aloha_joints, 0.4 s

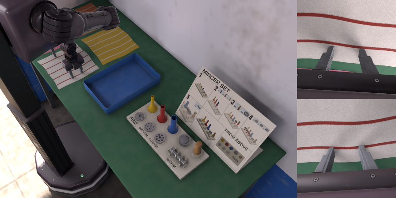R joints 64 -4 -128 90 -54 -26 107, 234 37 19, 0 0 -100, 98 -21 0, 50. L joints 64 54 -124 107 -38 -29 32, 281 248 19, 0 0 -100, -98 21 0, 51. Torso joints 914. Base. Camera -347 -1009 1267, 45 39 -80, 64 -77 -1
[1.109, 0.945, -2.157, 1.862, -0.671, -0.506, 0.551, 0.47, 1.124, -0.069, -2.228, 1.570, -0.947, -0.450, 1.860, 0.45, 0.914, 0.000, 0.000, 0.000]

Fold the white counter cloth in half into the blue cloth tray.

[1.104, 0.943, -2.159, 1.857, -0.663, -0.505, 0.547, 0.47, 1.121, -0.069, -2.230, 1.566, -0.942, -0.450, 1.854, 0.45, 0.914, 0.000, 0.000, 0.000]
